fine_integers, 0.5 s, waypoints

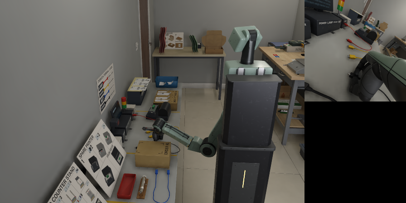R 352 501 0, 1 14 -99, 100 -6 0, 1, tips 22 40 128, 25 67 131, 8 54 75, -14 51 67. Base. Camera -1290 318 1059, 91 11 -40, 10 -99 -3
35188,50099,-36,-22133,-20899,-1494,105,2249,4024,12829,2488,6703,13084,826,5375,7536,-1363,5128,6719,0,0,0

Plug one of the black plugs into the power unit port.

35187,50097,-29,-22132,-20899,-1494,381,2251,3780,12852,2460,6812,13102,826,5377,7528,-1361,5132,6711,-2,0,1
